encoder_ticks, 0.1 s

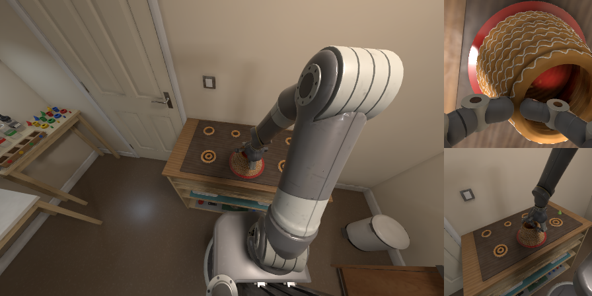R joints 11 20 10 135 -16 16 5, 491 -8 140, 21 0 -98, 98 1 21, 5, tips 0 -17 158, 30 100 174, 0 12 160, -30 100 174. Torso joints 861. Base. Camera 15 157 872, 61 0 -79, 0 -100 0
2169,2275,2161,3579,1863,2233,2109,5,0,-17,158,30,100,174,0,12,160,-30,100,174,861,0,0,2048

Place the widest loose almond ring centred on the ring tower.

2166,2278,2158,3581,1863,2227,2112,6,0,-18,158,30,100,173,0,13,160,-30,100,173,861,0,0,2048
